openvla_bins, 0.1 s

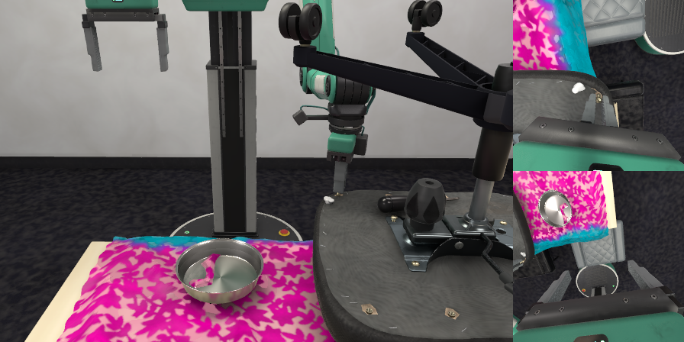R -227 -193 725, 0 91 41, -100 0 1, 110. L 175 29 847, 0 91 40, 34 -38 86, 11. Camera 465, 0 -91 -41

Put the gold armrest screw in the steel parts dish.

128 128 128 128 128 128 255 128 128 128 129 91 110 18
